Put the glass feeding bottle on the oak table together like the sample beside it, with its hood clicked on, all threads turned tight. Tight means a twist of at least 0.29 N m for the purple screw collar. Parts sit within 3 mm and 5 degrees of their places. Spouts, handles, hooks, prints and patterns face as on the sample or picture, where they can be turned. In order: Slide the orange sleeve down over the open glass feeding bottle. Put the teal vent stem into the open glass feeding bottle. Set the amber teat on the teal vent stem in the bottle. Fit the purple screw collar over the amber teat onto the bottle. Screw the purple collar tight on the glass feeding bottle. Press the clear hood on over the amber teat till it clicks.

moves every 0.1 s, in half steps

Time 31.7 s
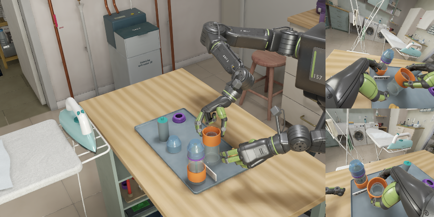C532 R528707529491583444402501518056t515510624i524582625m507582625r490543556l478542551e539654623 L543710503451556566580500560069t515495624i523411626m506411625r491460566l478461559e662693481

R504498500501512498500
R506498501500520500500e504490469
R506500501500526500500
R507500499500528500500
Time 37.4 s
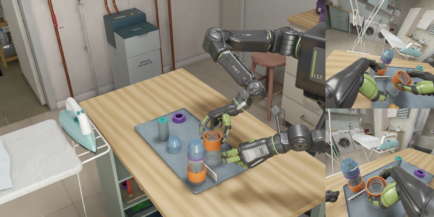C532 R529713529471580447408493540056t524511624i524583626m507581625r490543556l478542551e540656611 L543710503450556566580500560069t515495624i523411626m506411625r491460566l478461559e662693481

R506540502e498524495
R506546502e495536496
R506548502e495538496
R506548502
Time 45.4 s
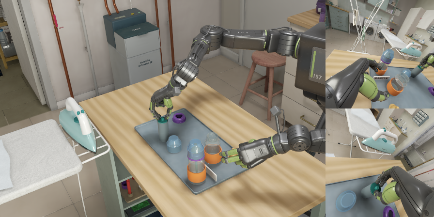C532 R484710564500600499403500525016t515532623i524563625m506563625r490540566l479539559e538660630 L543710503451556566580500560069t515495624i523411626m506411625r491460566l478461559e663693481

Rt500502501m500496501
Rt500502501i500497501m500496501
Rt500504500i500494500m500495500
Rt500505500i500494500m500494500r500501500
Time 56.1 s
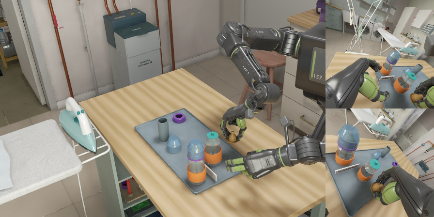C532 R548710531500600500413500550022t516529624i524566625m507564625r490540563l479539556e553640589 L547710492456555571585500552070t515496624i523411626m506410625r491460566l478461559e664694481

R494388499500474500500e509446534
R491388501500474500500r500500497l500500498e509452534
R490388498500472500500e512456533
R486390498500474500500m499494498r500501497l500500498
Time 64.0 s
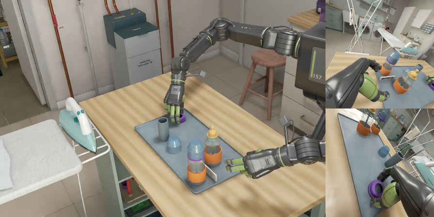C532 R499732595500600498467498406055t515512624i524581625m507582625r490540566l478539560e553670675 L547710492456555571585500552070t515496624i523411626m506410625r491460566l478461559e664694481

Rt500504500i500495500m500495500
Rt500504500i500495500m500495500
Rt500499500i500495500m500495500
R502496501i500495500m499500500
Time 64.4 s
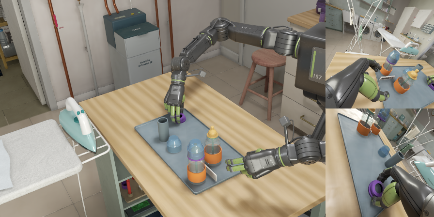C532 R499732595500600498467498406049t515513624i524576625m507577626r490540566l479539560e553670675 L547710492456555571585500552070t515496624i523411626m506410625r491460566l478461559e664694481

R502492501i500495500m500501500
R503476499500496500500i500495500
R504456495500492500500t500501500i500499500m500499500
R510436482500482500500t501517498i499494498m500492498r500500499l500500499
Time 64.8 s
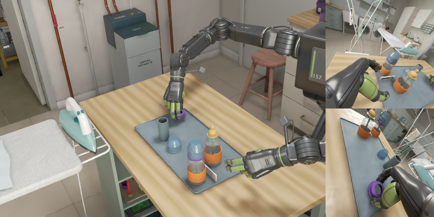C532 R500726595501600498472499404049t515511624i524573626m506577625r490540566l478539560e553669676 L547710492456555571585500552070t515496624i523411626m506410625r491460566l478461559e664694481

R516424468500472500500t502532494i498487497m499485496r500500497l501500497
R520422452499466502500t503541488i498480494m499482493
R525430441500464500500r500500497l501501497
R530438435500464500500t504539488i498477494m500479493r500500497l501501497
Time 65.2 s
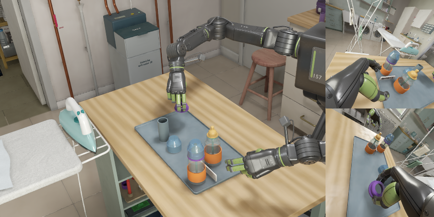C532 R504710584500600498498498400043t514516624i524573625m506576625r490540562l479539556e549665669 L547710492456555571585500552070t515496624i523411626m506410625r491460566l478461559e664694481

R532442431500466500500
R533446427500466500500i497478494r500500497l500500498e474466439
R534450425500466500500r500500497l500500498
R535454424499466502500
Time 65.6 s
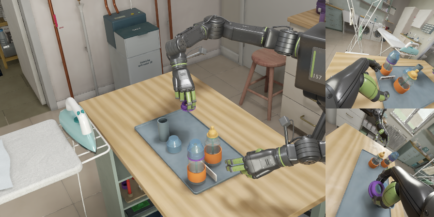C532 R511699568500600498524498403043t514516624i524572625m506575626r490540559l479540553e543659656 L547710492456555571585500552070t515496624i523411626m506410625r491460566l478461559e664694481

R536460422500464500500t505540487r500501498l500501498
R536462422500464500500
R536464420499466502500e488476412 L500498504502500501500
R537468418497466501500r499501499l500501499e494476408 L493504521506498502500
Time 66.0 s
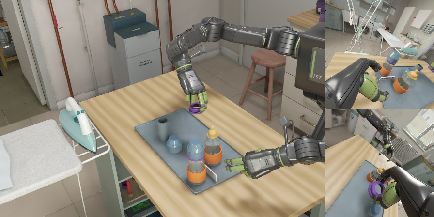C532 R519691550500600498549498413043t514516624i524572625m506575626r491541557l479541552e539654638 L546710493456554571585500553070t515496624i523411626m506410625r491460566l478461559e664694481

R537472418500466500500 L485512541510498507500
R537478418500466500500 L476520557515496511500
R537486418499466502500t506539487r500501499 L469524563519496512500
R534498430499470502500 L470526561519496512500
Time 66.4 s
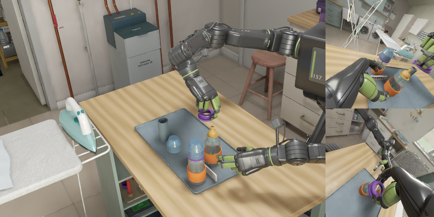C532 R526688532500600498570498429043t515516624i524572625m506575626r490542556l478542551e540651615 L540715506451542576584500555070t515496624i523411626m506410625r491460566l478461559e661701485

R527510446500476500500 L475522554517496512500
R515514470500484500500 L483514539512496507500
R510514487499492502500 L490504524507498503500
R505508498499496502500 L495500511
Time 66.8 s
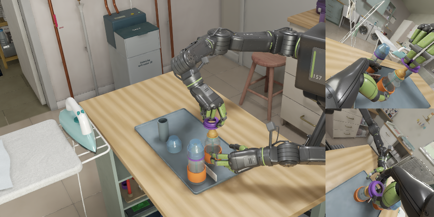C532 R529691526500600498578498437043t515516624i524572625m506575626r490542556l478542551e542653604 L536718513447534578583499556070t515496624i523411626m506410625r491460566l478461559e658706490

hold
hold
L504496500
hold
hold
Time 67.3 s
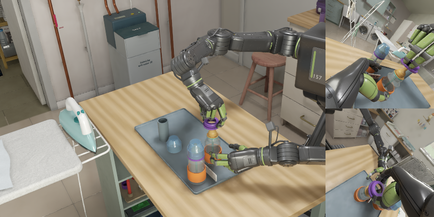C532 R529691526500600498578498437043t515516624i524572625m506575626r490542556l478542551e542654604 L536718513447534578583500556070t515496624i523411626m506410625r491460566l478461559e657707490

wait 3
L504496500
R503498503
hold
hold
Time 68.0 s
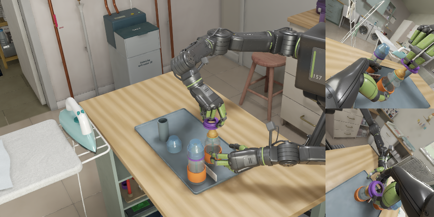C532 R529691526500600498578498437043t515516624i524572625m506575626r490542556l478542551e542654605 L536718513447534578583500556070t515496624i523411626m506410625r491460566l478461559e657706490

hold
R506518502498500499500e498506506 L491500516
R509540504495500496500e492516514 L481504533
R507544505 L476506542499500502500
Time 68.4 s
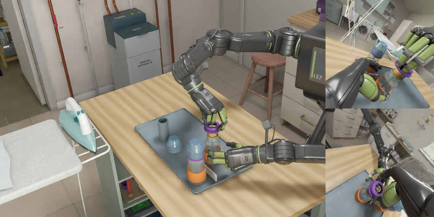C532 R530697526502600496578496437043t516516624i524572625m506575626r490542556l478542551e541655607 L533719517447534578583500556070t515496624i523411626m506410625r491460566l478461559e655706491

R503534503 L476506542
R502526501 L481506535
R504520500 L487502525
R504518500 L495500511
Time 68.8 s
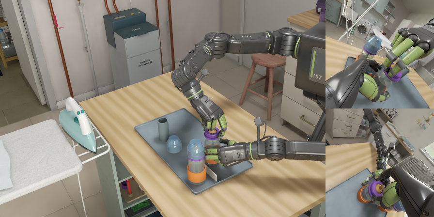C532 R530703526502600496578495437043t515516624i524572625m506575626r490542556l478542551e540659608 L528720524447534578583500556070t515496624i523411626m506410625r491460566l478461559e650706495

R504514500
R504508502
hold
hold
Rt503539488m500479492r500501499
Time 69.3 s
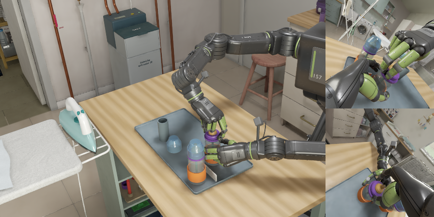C532 R530705527502600495578495437043t515516624i524572625m506575626r490542556l478542551e540660608 L528720524447534578583500556070t515496624i523411626m506410625r491460566l478461559e650706495

hold
hold
R503500499500502500500 Lt500494500i500504500m500505500
R504500500500504500500 L503498503t500493500
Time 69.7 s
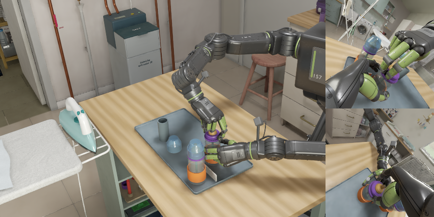C532 R530705527502600496577495436043t514516624i524572625m506575626r490543556l478542551e540660608 L528720524447534578583500556066t515493624i523412626m506413625r491460566l478461559e650706495

R504500500499506502500 Li500504500m500505500
R503500499500512500500 Lt500499500i500504500m500505500
R503500499500532500500t506540488 Li500504500m500505500
R503500497500556500500e493482551 Li500504500m500505500
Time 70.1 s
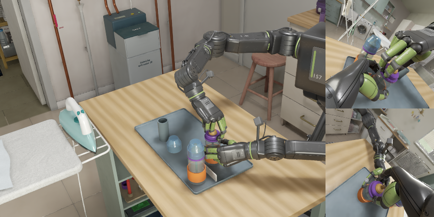C532 R530705526501600495564496423043t514516624i524572625m507575626r490543556l478542551e539659612 L528720524447534578583500556058t515491624i523417626m506419625r491460566l478461559e650706496

R503500499500574500500 Li500505500m500505500
R503500499500584500500 Li500505500m500505500
R503500497500582500500e509448541 Li500505500m500505500
R503498497500574500500 Li500505500m501500500
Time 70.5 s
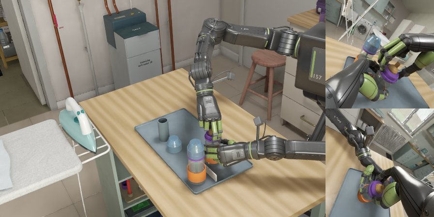C532 R530705526499600496510497401043t514516624i524572625m507575626r490543556l478542551e540651624 L528720524447534578583500556054t515492624i523423626m506423626r491460566l478461559e650706495

R503498499500570500500 Li500505500
R503498499500568500500 Lt500492500i500503499m500504499
R503498499500568500500 Lt501476498i499510498m499512497r499499498l501499498
R503498499501566498500e524452469 Lt503462492i499517496m499518495r500500497
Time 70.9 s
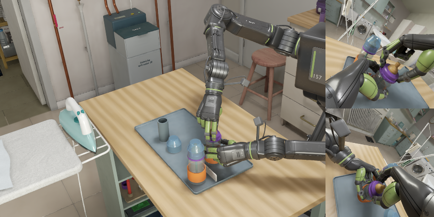C532 R530705526498600498460497408043t514516624i524572625m507575626r490543556l478542551e545637623 L528720524447534578583500556050t515489624i523425625m506423625r490460565l479461558e650706495

R503498499501570498500t507540487m499479491e510486467 Lt504458489i498519495m499519493l501499497
R503498499503584499500e498514460 Lt504458489i498521495m500521493r500500497
R502496496503596499500e499518441 Lr500500497l500500498
R502496496501602498500 Lr500500497l500500498
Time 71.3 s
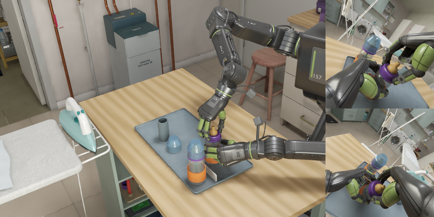C532 R529705526499600500413499452043t516515624i524572625m506575625r490543556l478542551e546636614 L528720524447534578583500556049t515488624i523425625m507424625r490460561l479460555e650706495

R503496499500604500500 Lt503458488r500500497l500500498
R503496499502606501500e539496399
R502496501503608499500 Lr500499497l500499498
R504496502501608498500
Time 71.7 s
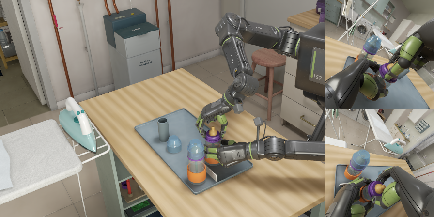C532 R529706526499600502404499529043t516515624i524572625m506574625r490543556l478542551e553636594 L528720524447534578583500556049t516488624i524425625m507424625r491460558l479460553e650707495

R504496502501602498500e535532413
R504496502501584498500 Lr499499499l500499498
R504496502501560498500t504540488
R506498502501530498500
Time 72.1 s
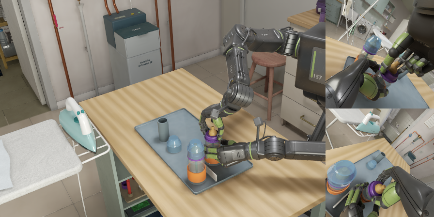C532 R529706526501600503433499574043t516515624i524572625m506575625r490543556l478542551e558642580 L528720524447534578583500556049t516488624i523425625m507424625r490459557l478458551e650706495

Lr500498499
R504496502499502497500
hold
hold
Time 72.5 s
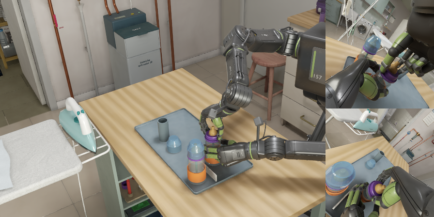C532 R529706526502600503434499575043t516515624i524572625m506575625r490543556l478542551e559643580 L528720524447534578583500556049t516488624i523425625m507424625r490457556l478458551e650706495

R504496500500500500500t502529493i498485496m500485494
Rt501509499i499495499m500495499
R506494501t500499500i500501500m500501500
R504494500500496500500t500497500i500503500m500504500
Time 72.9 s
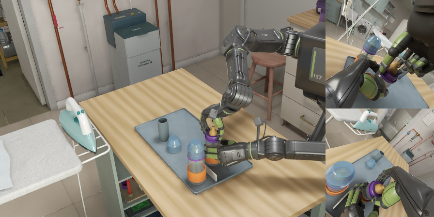C532 R529705526502600503434499575046t516514624i524574626m506576626r490543556l478542551e559643580 L528720524447534578583500556049t515488624i524425625m507424625r490457556l478458551e650706495

R504496500500472500500t500495500i500506500m500506500r500500501
R502496501498446499500t500492500i500511500m500511500r500499502l501498503e483474539
R502496501498426499500t500495500i500510500m500506500r500498506l500498505
R502498501500412500500t499499500i500505500r500499504l500499504
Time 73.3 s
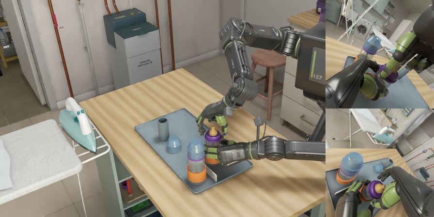C532 R529705526500600503408499539063t516507624i524585626m506585626r490541560l478540554e555638587 L528720524447534578583500556049t515488624i524425625m507424625r490457556l478458551e650706495

R503498499498406499500t499502500i500500499m500499500r500497504l500499502e470478576
R504498500498406499500i500498500r500498504l500500502
R504496502497406501500
R504496502497406501500t500501500e468510584
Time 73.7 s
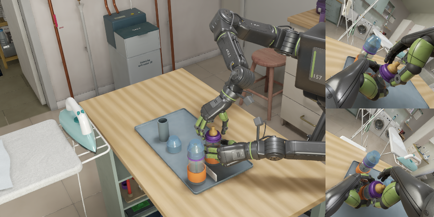C532 R529705526499600501405499468060t515509624i524584626m506584626r490539564l478540557e548636605 L528720524447534578583500556049t515488624i524425625m507424625r490457556l478458551e650706495

R504498502498406499500r500500502l501500502
R504498502498408499500r500501501
R502498501498414499500r500501501e479532559
R500500500500422500500r500501501l500500501
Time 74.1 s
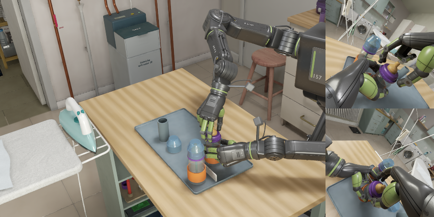C532 R530705526499600499447499416059t515510624i524583626m506584626r490540565l479539558e543641621 L528720524447534578583500556049t515488624i524425625m507424625r490457556l478458551e650706495

R500498500500426500500 L504496500
R503498499498428499500e481556518
R503498499498430499500e479578504
R502500501500424500500e480594485
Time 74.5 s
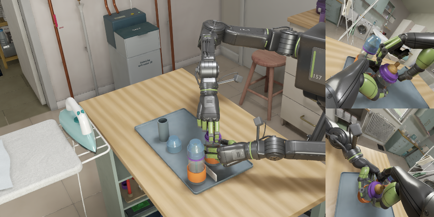C532 R530705525500600498498498400059t515510624i524583626m506584626r490540566l479539559e539653626 L528720524447534578583500556049t515488624i524425625m507424625r490457556l478458551e650706495

R501500503500418500500e487586464
R502500501500412500500
R504498500500406500500
R507496499500416500500
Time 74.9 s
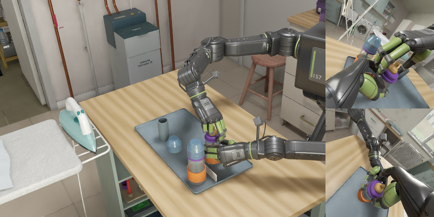C532 R530705525503600498561497421059t515510624i524583626m506584626r490540566l479539559e538666615 L528720524447534578583500556049t515488624i524425625m507424625r490457556l478458551e650706495

R504496500500438500500
R504496502500462500500
hold
hold
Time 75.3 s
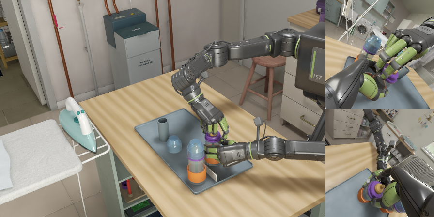C532 R530705525504600498578496437059t515510624i524583626m506584626r490540566l479539559e540667605 L528720524447534578583500556049t515488624i524425625m507424625r490457556l478458551e650706495

R502498501501500503500
hold
hold
R502498501500502500500t500505500i500495500m500495500
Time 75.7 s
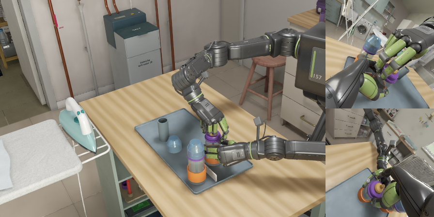C532 R530705525503600499578497437059t515510624i524583626m506584626r490540566l479539559e540667604 L528720524447534578583500556049t515488624i524425625m507424625r490457556l478458551e650706495

R499500502500504500500
R501500503500506500500m500495500
R502498501500512500500t500504500i500495500m500494500
R502498501499532502500t500499500i500495500m500494500e491498535
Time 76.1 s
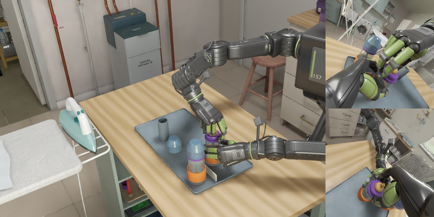C532 R529705525503600499572497431048t514514625i524577626m506577626r490540566l479539559e540667606 L528720524447534578583500556049t515488624i524425625m507424625r490457556l478458551e650706495

R504498502499556502500i500494500m500494500
R504498502500574500500i500499500m500494500e489488576
R502498501500586500500m500494500e493472571
R502498501500588500500m500494500
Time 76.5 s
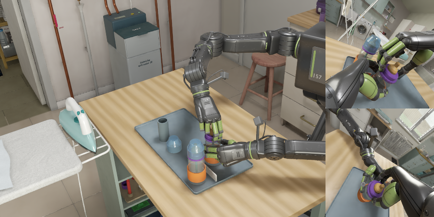C532 R529705526502600498523498403048t514511624i524575626m506573626r490540566l479539559e538663621 L528720525447534578583500556049t515488624i524425625m507424625r490457556l478458551e650706495

R504500502500584500500t501504500i500497500m500497499e502464540
R504500502499580502500t502520497i499489498m500490496r500500498l500500499
R504500502499578502500t503535492i498482496m500483493r500500497l500500497
R504498502500578500500t505541488i498480494m499478491l501500497e509456489
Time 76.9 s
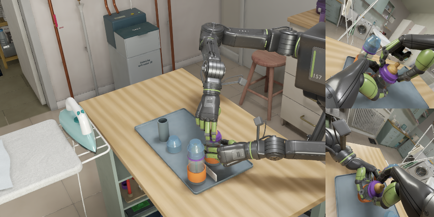C532 R529705526500600497464498407044t513514624i524572625m506574626r490540564l478539557e538656627 L528720524447534578583500556049t515488624i524425625m507424625r490457556l478458551e650706495

R504498500500582500500r500500497
R504498500502588501500t506541488i497479494m499475490r500500497l501501498
R503498499502596501500l500500498e516466433
R502498501502602501500r500500497l500500498
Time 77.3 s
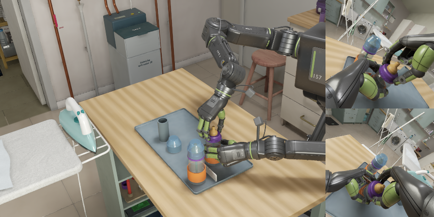C532 R529706526499600498413498451043t513515624i523572625m505574626r491540561l479540555e541648617 L528720524447534578583500556049t515488624i524425625m507424625r490457556l478458551e650706495

R504498502502606501500t507541487l500500498
R504498500503608499500r500500497l500501498e533490399
R504498500503606499500
R504498500502606501500
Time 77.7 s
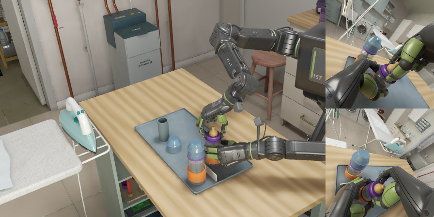C532 R529706526499600500404499528043t513515624i523572625m505574626r491540558l479541552e547645598 L528720524447534578583500556049t515488624i523425625m507424625r490457556l478458551e650706495

R506498502502602501500r499501499l500501499e540518411
R506498502502584501500e542506427
R504498502500558500500
R504498502500530500500r500501499l500501499
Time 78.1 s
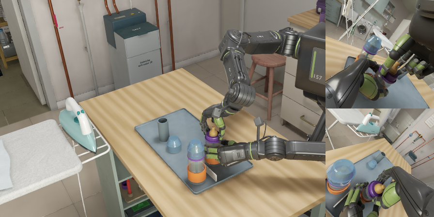C532 R529706526499600501433499574043t514515624i523572625m505574626r490541557l478542552e554648583 L528720524447534578583500556049t515488624i523425625m507424625r490457556l478458551e650706495

Rt505537490i498481495m500477491
Rt505535491i498482496m500478492r500501499
Rt505537490i498481495m500477491r500501499
Rt505533491i499483495m500479492
R503498499t505537490i498481495m500477491r500501499
Rt503524495i499487497m500485495
R503496499t501507500i499496500m500495499
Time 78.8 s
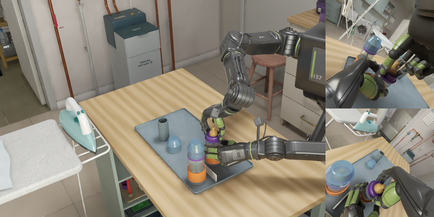C532 R529706526499600501434498575044t514515624i524573626m506574626r490543556l478542551e555648582 L528720524447534578583500556049t515488624i523425625m507424625r490457556l478458551e650706495

R503496497t500499500i499501500m500501500r500499500
Rt500497500i499503500m500504500
R503496499500494500500t500495500i500505500m500506500r500499501
R502496501500470500500t501492499i500511499m500511499r500500503l500499501e492486518 Lt505459488m498521494
